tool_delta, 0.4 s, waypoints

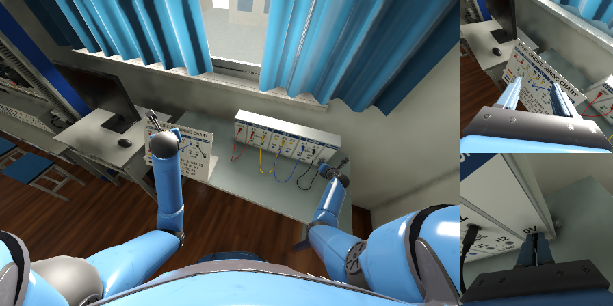R 542 781 524, 17 56 81, 89 26 -37, 11. L -254 466 456, -32 57 75, 92 0 39, 60. Base. Camera 847, 0 79 61, 100 0 0

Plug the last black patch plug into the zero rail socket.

R500499499500500500519 L500499499500500500500 B500500500
